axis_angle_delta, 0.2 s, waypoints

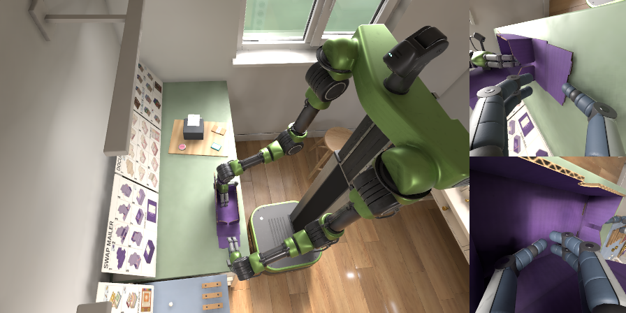R 468 -77 22, 5 56 -82, -11 82 56, 3, tips 0 -9 144, 12 11 147, -12 11 147. L 466 146 38, 5 -82 -57, 12 57 -81, 45, tips 0 31 145, 12 -31 147, -12 -31 147. Base. Camera 591 453 1387, -15 -51 -85, -98 18 6

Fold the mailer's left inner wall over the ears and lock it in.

right position: -0.2 -0.2 -1.1; rotation: -0.91 0.38 0.15 0.5; gripper: 3.9; thumb: 0.0 -3.5 0.7; index: 0.0 0.0 0.0; middle: 0.0 0.0 0.0
left position: 0.0 -0.5 0.2; rotation: 0.82 0.52 0.26 0.1; gripper: 4.6; thumb: 0.0 0.1 0.0; index: 0.0 0.0 0.0; middle: 0.0 0.0 0.0
base: 0.0 0.0 0.0
